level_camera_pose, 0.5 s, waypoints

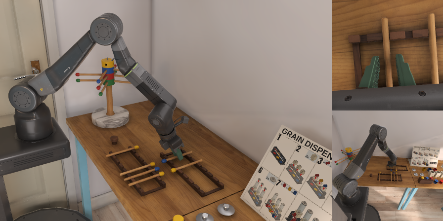R 69 774 1160, 35 91 21, 52 0 -85, 26. Camera 800, 1 44 90, 100 -2 0
R517693540535591521552500415026

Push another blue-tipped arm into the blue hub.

R518695541535591521552500415000
